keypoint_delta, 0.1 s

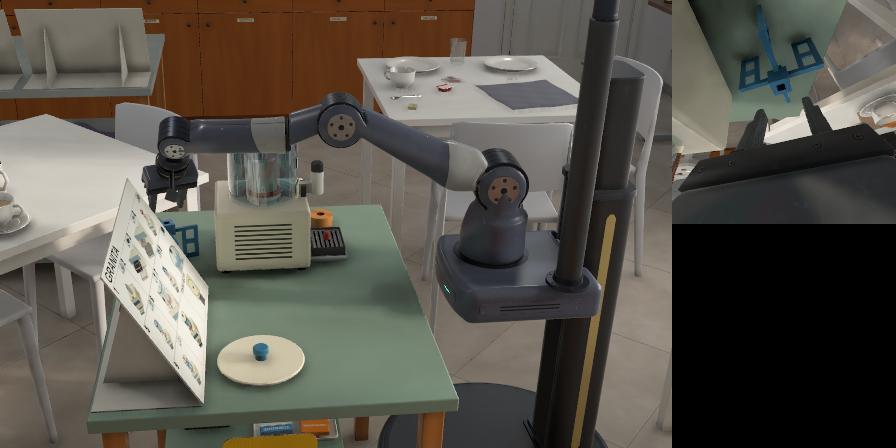R -369 807 1807, -22 87 45, -89 0 -45, 52. Base. Camera 951, 1 43 90, 100 -1 0

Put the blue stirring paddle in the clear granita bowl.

R500506500500499500500499500 B500500500
